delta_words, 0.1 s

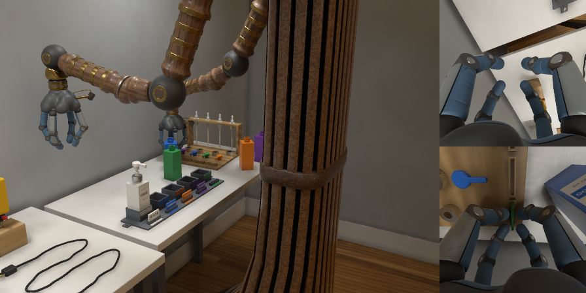R -226 638 1978, 0 100 0, -95 0 -30, 26, tips 0 -22 179, 23 0 179, 0 23 178, -23 0 179. L -528 417 1378, 0 100 0, 99 0 -10, 50, tips 0 35 178, 34 0 179, 0 -35 179, -35 0 179. Base. Camera 698, 0 30 95, 100 0 0

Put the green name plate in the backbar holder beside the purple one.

R right 1 down 11 near 1 tipaway 0 open 1t500500500i500500500m500500500r499499500 L right 0 open 1t500500500i500500500m500500500r500500500 B500500500
